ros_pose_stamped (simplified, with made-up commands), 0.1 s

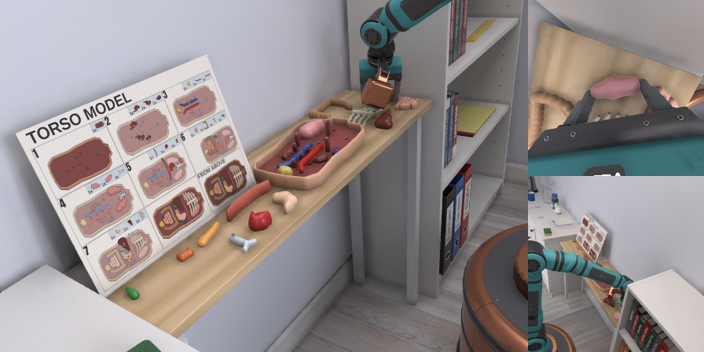R 521 -377 768, 5 -31 -95, -99 -16 0, 80. Camera 411 1032 1292, 29 -83 -47, -96 -26 -13
pose: {position: {x: 0.5214, y: -0.3775, z: 0.7684}, orientation: {x: 0.753, y: -0.639, z: 0.120, w: 0.102}}
gripper: {position: 0.0801}

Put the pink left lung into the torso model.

pose: {position: {x: 0.5235, y: -0.3669, z: 0.7980}, orientation: {x: 0.734, y: -0.663, z: 0.116, w: 0.097}}
gripper: {position: 0.0790}
